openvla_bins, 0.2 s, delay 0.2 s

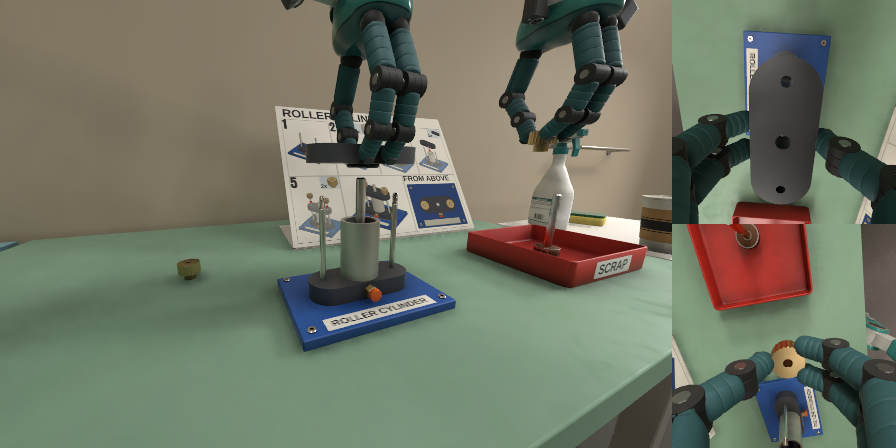R 237 -110 280, -1 97 23, 23 23 -95, 15, tips 0 -16 145, 12 16 146, -12 16 146. L 27 -75 239, -1 98 22, -39 -20 90, 40, tips 0 28 145, 12 -29 146, -12 -29 147. Base. Head 1 13. Camera 140, 0 -98 -22

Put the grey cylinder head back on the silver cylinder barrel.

128 128 128 128 128 128 0 128 128 128 128 128 128 128 128 128 128 135 130 128 128 128 51 128 128 128 128 128 128 128 128 128 128 128 128 128 128
